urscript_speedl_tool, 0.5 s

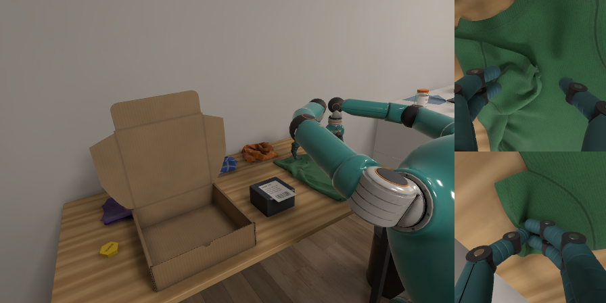R 467 544 1161, -1 100 0, -100 -1 5, 0, tips 0 -8 145, 12 2 146, -12 4 146. L 314 511 1089, -14 98 15, 99 13 10, 72, tips 0 45 145, 12 -44 147, -12 -44 147. Base. Camera 1362, -3 39 92, 100 9 0

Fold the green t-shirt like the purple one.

speedl(in_tool([0.000, 0.000, 0.000, 0.00, 0.00, 0.00]), a=5) # right
rq_move(255) # right
set_thumb([0.000, 0.000, 0.000]) # right
set_index([0.000, 0.000, 0.000]) # right
set_middle([0.000, 0.000, 0.000]) # right
speedl(in_tool([0.010, -0.008, -0.060, 0.00, 0.00, 0.00]), a=5) # left
rq_move(109) # left
set_thumb([0.000, 0.000, 0.000]) # left
set_index([0.000, 0.000, 0.000]) # left
set_middle([0.000, 0.000, 0.000]) # left
set_base([0.000, 0.000, 0.000])
